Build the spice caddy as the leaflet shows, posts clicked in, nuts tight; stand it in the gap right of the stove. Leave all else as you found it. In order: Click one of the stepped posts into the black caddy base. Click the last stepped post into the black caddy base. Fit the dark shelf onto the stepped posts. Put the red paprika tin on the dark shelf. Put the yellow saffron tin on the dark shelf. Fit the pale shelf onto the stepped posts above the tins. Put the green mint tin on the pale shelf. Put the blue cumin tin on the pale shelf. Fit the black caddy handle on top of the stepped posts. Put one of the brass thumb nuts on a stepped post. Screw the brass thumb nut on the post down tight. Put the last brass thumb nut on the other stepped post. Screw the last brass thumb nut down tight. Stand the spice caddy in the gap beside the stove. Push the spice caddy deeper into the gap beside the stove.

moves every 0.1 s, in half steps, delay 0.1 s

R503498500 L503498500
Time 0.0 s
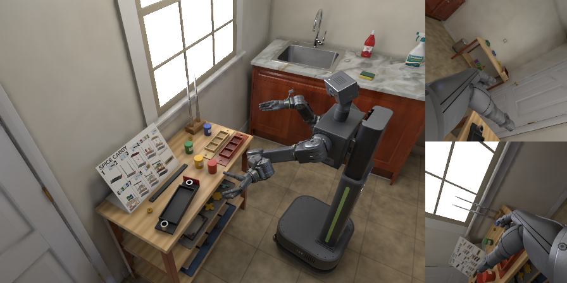C541 R569742609414491450451541577081t513490603i518589604m503590605r489590602l476588586e664795629 L503724440401488503506478597080t513510603i518411604m503411605r489410602l476412586e548769523

R503496500 L503496500
R503488500e500490500 L503488500e502490501
R503478500e500480500 L503476500e502480501
R503466500e503466500 L503464500e502466501
R503454500e501456498 L504454501e500456503
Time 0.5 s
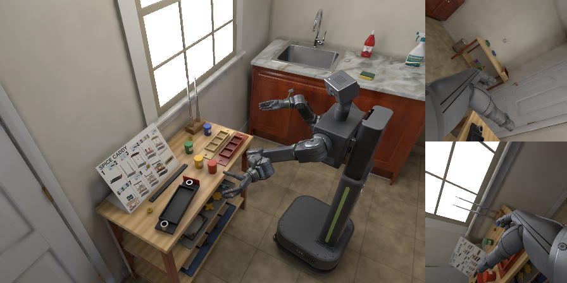C541 R569741609414491450451541577081t513490603i518589604m503590605r489590602l476588586e663794629 L503723440401488503506478597080t513510603i518411604m503411605r489410602l476412586e548767523

R503444500e497446500 L504442501e499446502
R503432500e492440504 L504432501e497438500
R503432500e492438504 L503432500e496438499
R503438500e496442502 L503438500e497440500
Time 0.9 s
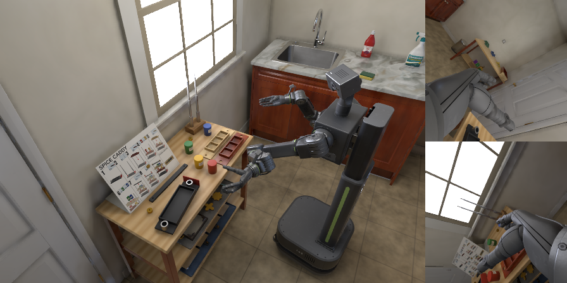C541 R569732609414491450451541577081t513490603i518589604m503590605r489590602l476588586e663785629 L504714440401488503506478597080t513510603i518411604m503411605r489410602l476412586e548759523

R503442500e499446502 L503442500e499444502
R503446500e501448498 L503446500e502448501
R504446501e501446498 L503444500e502448501
R504444501e500446500 L503444500e502446501
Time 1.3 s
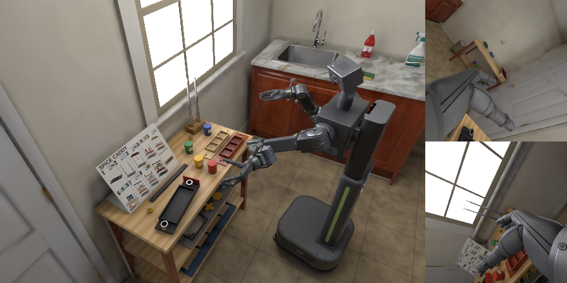C541 R569722609414491450451541577081t513490603i518589604m503590605r489590602l476588586e662776629 L503704440401488503506478597080t513510603i518411604m503411605r489410602l476412586e547749522

R503446500e502446501 L503444500e500448503
R503444500e499446502 L504444501e500446503
R503446500e500448500 L504446501e500448503
R503448500e501448498 L504448501e502450504
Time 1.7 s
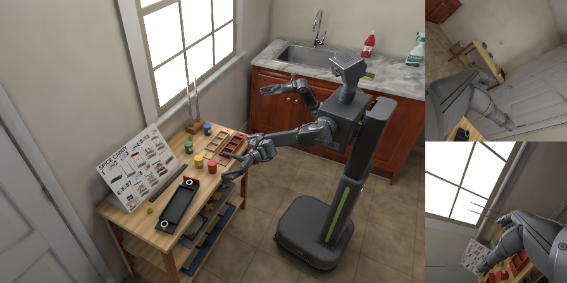C541 R569713609414491450451541577081t513490603i518589604m503590605r489590602l476588586e662767629 L503695440401488503506478597080t513510603i518411604m503411605r489410602l476412586e547740522

R503446500e501448498 L503446500e502448501
R503446500e501446498 L503444500e502448501
R503444500e502444501 L503444500e502446501
R504442501e500444500 L503442500e500444503
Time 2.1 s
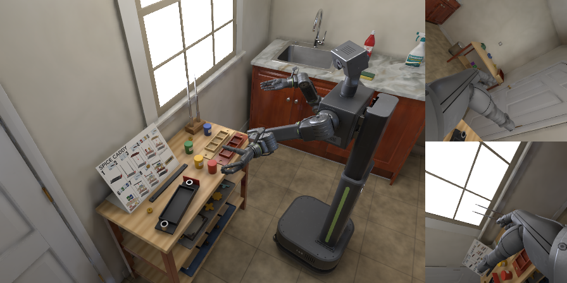C541 R569704609414491450451541577081t513490603i518589604m503590605r489590602l476588586e662758629 L503687440401488503506478597080t513510603i518411604m503411605r489410602l476412586e547731522

R504444501e502444501 L503444500e500446503
R504446501e501446498 L504444501e500448503
R503446500e500446500 L504444501e502448501
R503446500e500446500 L504444501e500448503
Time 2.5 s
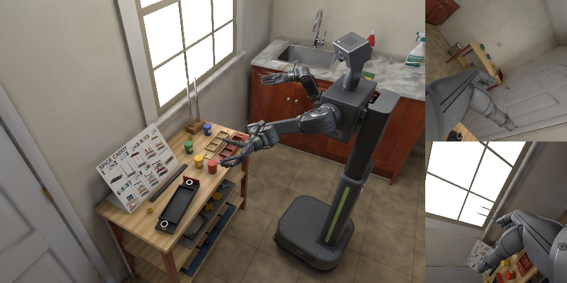C541 R569695609414491450451541577081t513490603i518589604m503590605r489590602l476588586e662749629 L503677440401488503506478597080t513510603i518411604m503411605r489410602l476412586e547722522

R503446500e500446500 L503446500e500448503
R503452500e504450498 L503452500e505452504
R503460500e511456495 L503462500e506460505
R503474500e508470496 L504472501e506472505
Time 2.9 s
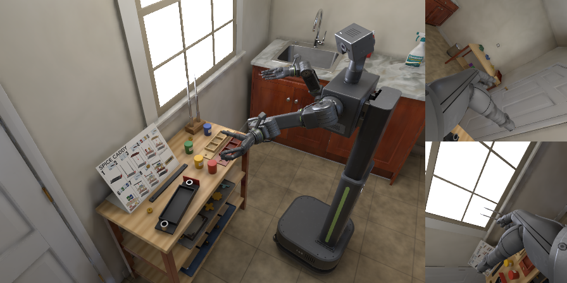C541 R569687609414491450451541577081t513490603i518589604m503590605r489590602l476588586e663740629 L503669440401488503506478597080t513510603i518411604m503411605r489410602l476412586e547713522

hold
hold
L503496500
hold
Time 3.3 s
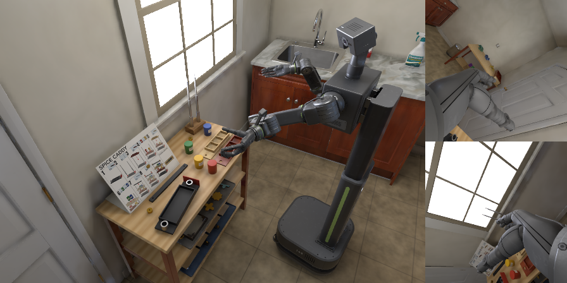C541 R569684608414491450451541577081t513490603i518589604m503590605r489590602l476588586e664736628 L504666440401488503506478597080t513510603i518411604m503411605r489410602l476412586e548710523

R504496501
hold
hold
B501500497
B503502489
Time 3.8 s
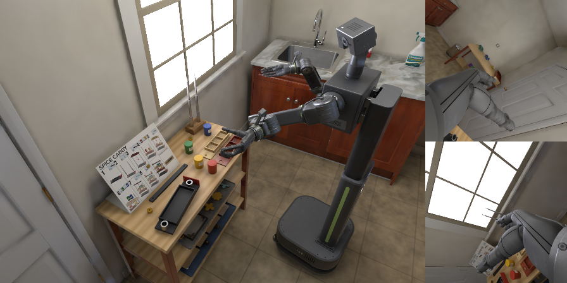C541 R569683609414491450451541577081t513490603i518589604m503590605r489590602l476588586e664736628 L503666440401488503506478597080t513510603i518411604m503411605r489410602l476412586e548710523

B505503479
B507504469
B510506460
B513507452
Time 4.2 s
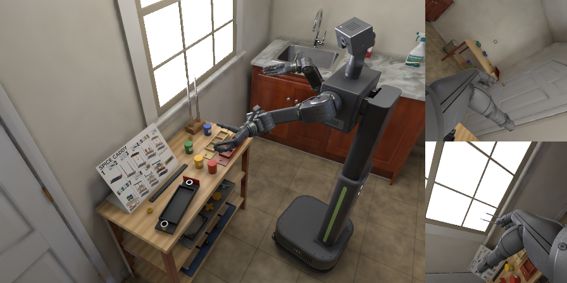C541 R572683614411491455455541580081t513490603i518589604m503590605r489590602l476588586e667736629 L496666449401488509511478597080t513510603i518411604m503411605r489410602l476412586e546710530

B514508444
B516508437
B517509431
B519510427
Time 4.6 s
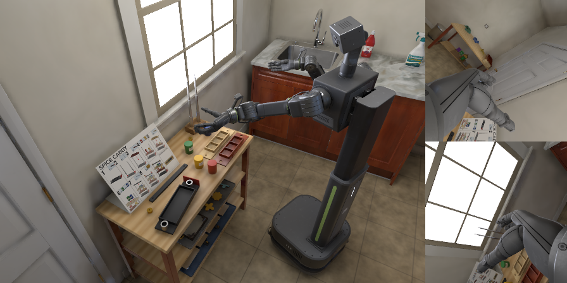C541 R580683629405491470469541586081t513490603i518589604m503590605r489590602l476588586e677736628 L478666480404488525527478594080t513510603i518411604m503411605r489410602l476412586e541710551

B519510424
B520510421
B520511420
B521511421
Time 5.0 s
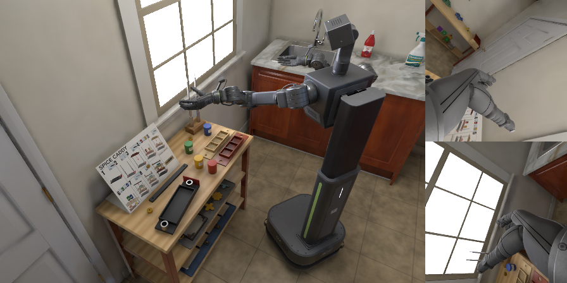C541 R599683650400491496493541591081t513490603i518589604m503590605r489590602l476588586e693736622 L461666532414488549551478583080t513510603i518411604m503411605r489410602l476412586e540710588

B520510422
B519510425
B518509429
B517509435
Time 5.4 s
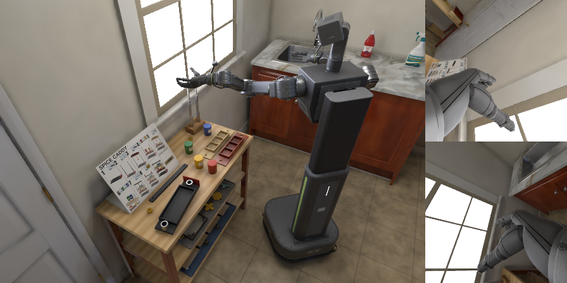C541 R619683664402491519514541590081t513490603i518589604m503590605r489590602l476588586e705736615 L458666581428488568569478569080t513510603i518411604m503411605r489410602l476412586e548710617

B515508441
B513507448
B511506456
B509505464
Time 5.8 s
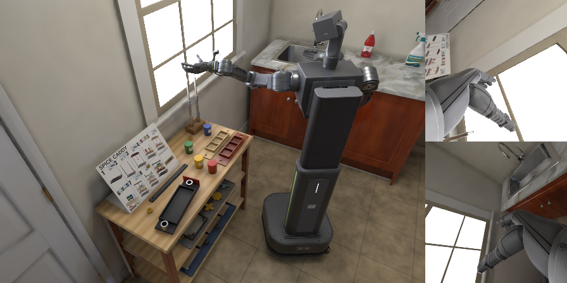C541 R635683670407491534528541587081t513490603i518589604m503590605r489590602l476588586e710736610 L462666614439488578579478558080t513510603i518411604m503411605r489410602l476412586e555710632

B506504474
B504502484
hold
hold
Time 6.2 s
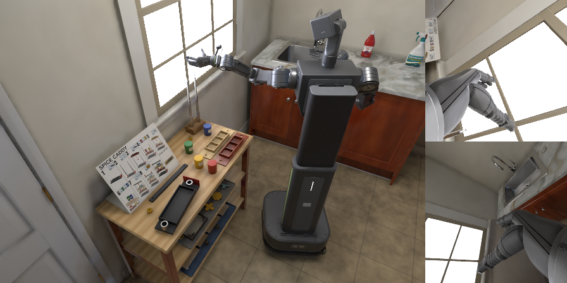C541 R643683673410491542535541584081t513490603i518589604m503590605r489590602l476588586e713736606 L467666631446488583583478551080t513510603i518411604m503411605r489410602l476412586e560710641

hold
hold
hold
hold
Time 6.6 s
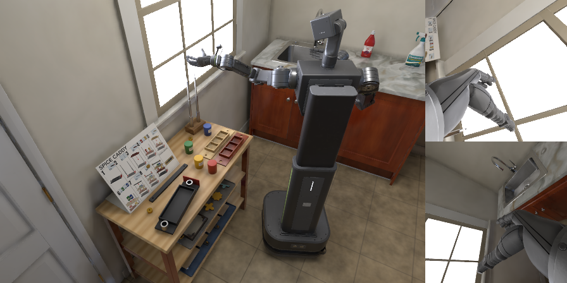C541 R643683672410491542535541584081t513490603i518589604m503590605r489590602l476588586e713736606 L467666631446488583583478551080t513510603i518411604m503411605r489410602l476412586e561710641

L499516492502502504500t500495501i500505501m500506500r500506500l500504502
L495536484504502508500t500489501i500511501m500511500r500511500l500508504
L492560474503502517500t500489501i500513501m500512500r500512500l500508504
L490580470504502525500t500495500i500503500m500499500r500506500l500504502
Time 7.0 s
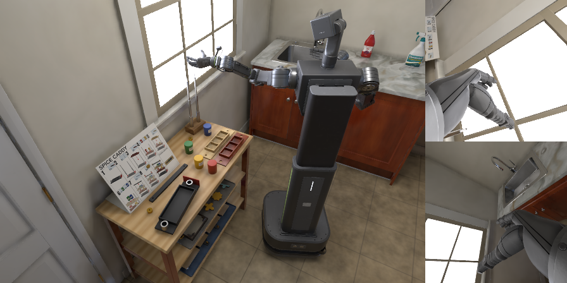C541 R644683673410491542535541584081t513490603i518589604m503590605r489590602l476588586e713736606 L467668630447487584584479550076t513505604i518417606m503416605r490416602l476416588e561712640

L489602465505502534500t500484500i500506500m500503500r500505500l501505502
L488620459505500538500t500498500i500501500r500502500l501500500
L488634455506498536500t500498500i500503500r500503500l500503501
L490638453505494531500t500501500i500499500r500502500
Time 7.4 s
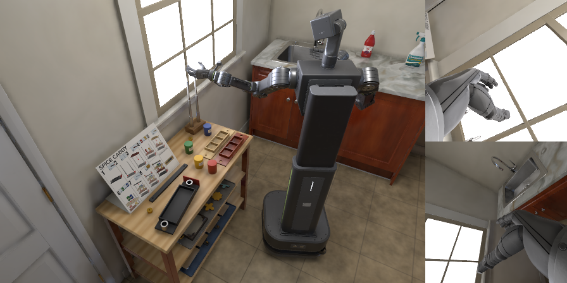C541 R643683673410491542535541584081t513490603i518589604m503590605r489590602l476588586e713736606 L465683626452476584587494548056t513492605i518425606m503422605r490424602l477422591e565730629

L492640457504492522500t501479498i500510500m500505500e549596365
L494642464499488514500t500501500i500501500m500502500e545576367
L496642472495486506500t500493500i500505500m500505500e541556379
L496644478494484498500t499511500i500496500m500501500e536538403
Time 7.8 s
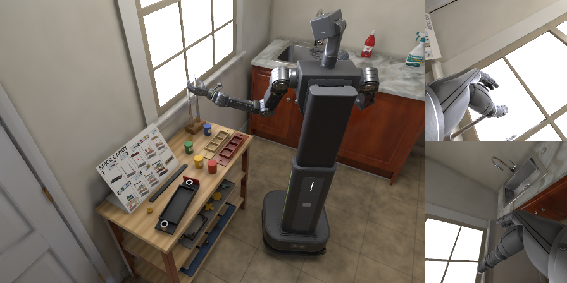C541 R643683673410491542535541584081t513490603i518589604m503590605r489590602l476588586e713736606 L463706620453468582586507551043t513484605i518430606m503426605r490426602l477424591e572748606

L497644483491482491500e532518452
L497644490489480485500m500499500e530496517
L498642499484480481500e524474572
L500640507482480477500e512458603
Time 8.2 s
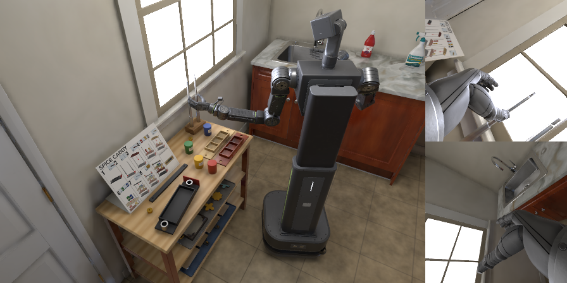C541 R643683672410491542535541584081t513490603i518589604m503590605r489590602l476588586e713736606 L462730616444473579580507559054t512494605i518427606m503427605r490426602l477424591e578752596

L501638516480478473500e498448612
L501638523478478472500e489446601
L499632532477478471500e479450581
L497626538477480471500e470454565
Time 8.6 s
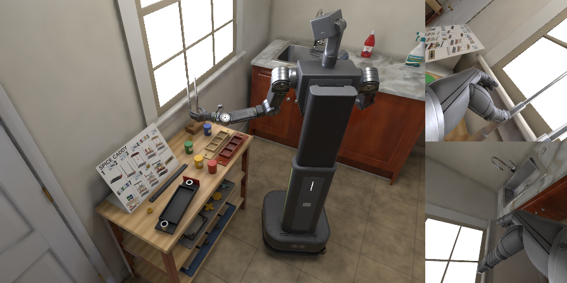C541 R644683673410491542535541584081t513490603i518589604m503590605r489590602l476588586e713736606 L461754618432490573573504568055t512495605i518427606m503427605r490426602l477424591e579745613

L495604538479482475500e462460552
L493578534482484480500
L492544524
L496520512
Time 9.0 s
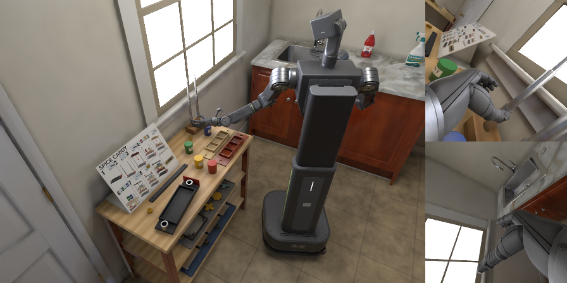C541 R643683673410491542535541584081t513490603i518589604m503590605r489590602l476588586e713736606 L460773624425508565566502575055t512495605i518427606m503427605r490426602l477424591e573738622

L500504503497498498500
L501500498
hold
hold
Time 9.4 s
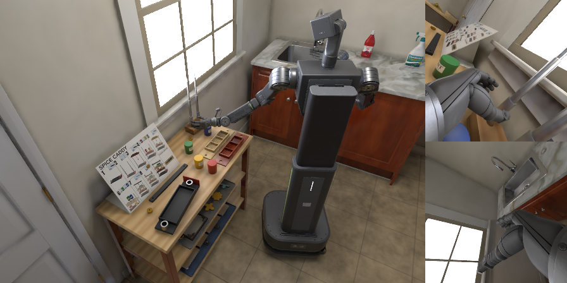C541 R644683673410491542535541584081t513490603i518589604m503590605r489590602l476588586e713736606 L459776626423512563564503577055t512495605i518427606m503427605r490426602l477424591e571736624

L501498498
L494498505
L479500519498500499500
L464502533
L452504542500500497500
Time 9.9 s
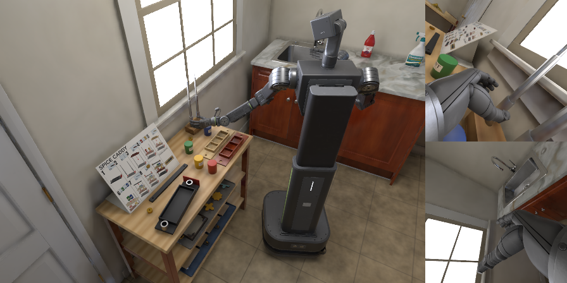C541 R644683673410491542535541584081t513490603i518589604m503590605r489590602l476588586e713736606 L457776628423512563564503577055t512495605i518427606m503427605r490426602l477424591e569736624

L446506547
L444508546
L448506544
L455504539
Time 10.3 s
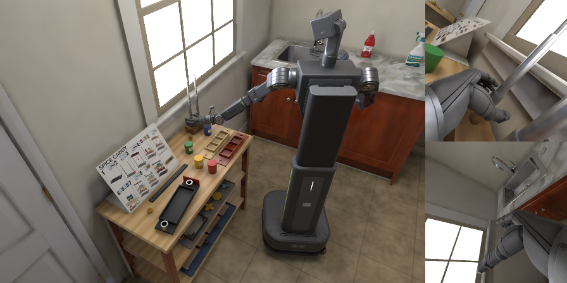C541 R643683673410491542535541584081t513490603i518589604m503590605r489590602l476588586e713736606 L448778635423513563564503577055t512495605i518427606m503427605r490426602l477424591e558732625

L462502532
L470500525500502500500e453496473
L478500516e468500477
L489498509e482502484
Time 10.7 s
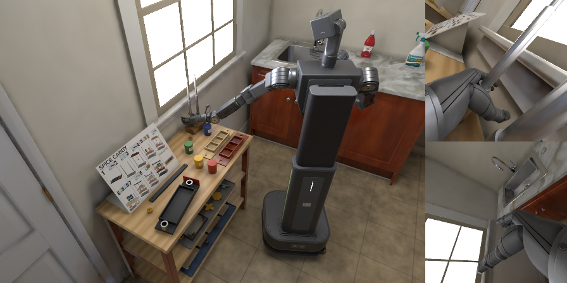C541 R643683673410491542535541584081t513490603i518589604m503590605r489590602l476588586e713736606 L442779641423513563564503577055t512495605i518427606m503427605r490426602l477424591e547729622

hold
hold
hold
hold
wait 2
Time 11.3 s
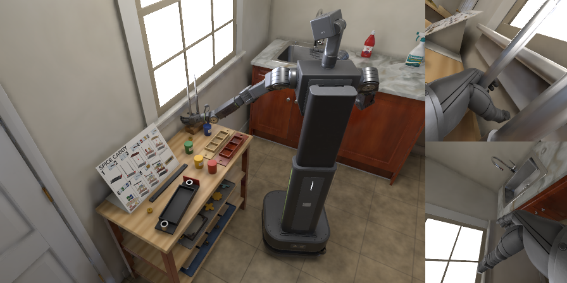C541 R643683673410491542535541584081t513490603i518589604m503590605r489590602l476588586e713736606 L441779642424513563564503577055t512495605i518427606m503427605r490426602l477424591e545729620

L504496495
hold
hold
L502496497
hold
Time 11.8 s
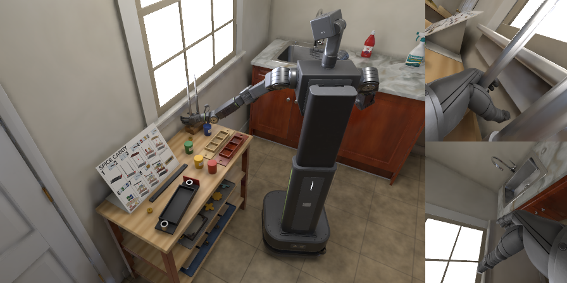C541 R643683673410491542535541584081t513490603i518589604m503590605r489590602l476588586e713736606 L441779642424513563564503577055t512495605i518427606m503427605r490426602l477424591e545729620

hold
hold
hold
hold
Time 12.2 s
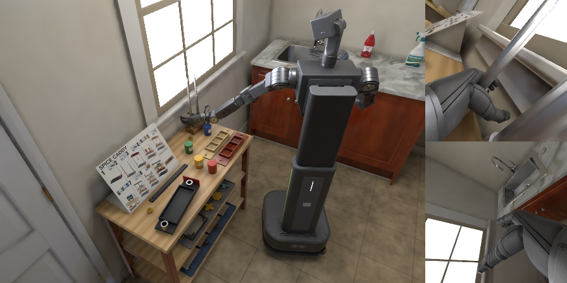C541 R643683673410491542535541584081t513490603i518589604m503590605r489590602l476588586e713736606 L441778641424513563564503577055t512495605i518427606m503427605r490426602l477424591e545729620

Li500508500m500509500r500508500l499505501
Li500517500m500514501r499516501l498516503
Li501521498m500520495r499521496l499521502
Li500522495m500520492r500521494l501520500
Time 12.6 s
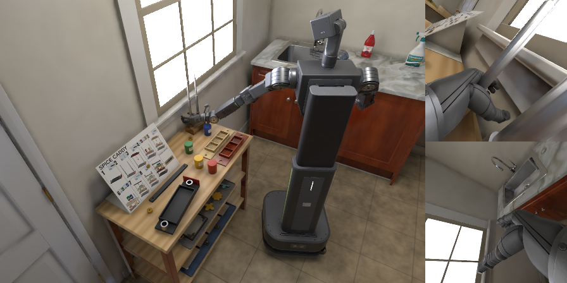C541 R643683673410491542535541584081t513490603i518589604m503590605r489590602l476588586e713736606 L441778642424513563564503577044t512495605i518438606m503437606r489437603l475434593e545729620

Li499521493m501519491r502520492l505519497
Li498519490m501517488r502518490l507517495
Li498516489m501516487r502516488l507516493
Li498510491m500514486r502514487l506516491
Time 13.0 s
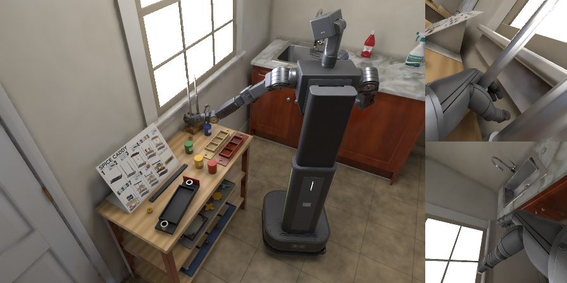C541 R643683673410491542535541584081t513490603i518589604m503590605r489590602l476588586e713736606 L441778642424513563564503577019t512495605i518465596m504462593r491463592l481459590e545729620

Li499506492m500511485r502512485l505513491
Li500504493m500509485r502510484l504508492
Li500503493m500504488r501507486l504506491
Li500502494m500501491r500503489l504505492
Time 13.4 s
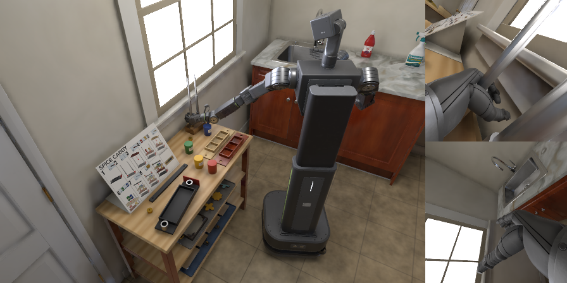C541 R643683673410491542535541584081t513490603i518589604m503590605r489590602l476588586e713736606 L441778641424513563564503577007t512495605i516474586m504476574r493478573l485474579e545729620

Li500501494m500498493r500500491l504504492
Li500501494m500498494r500499493l503502493
Li500500494m500497494r500498494l502500495
Li500500494m500497494r499497494l500498497
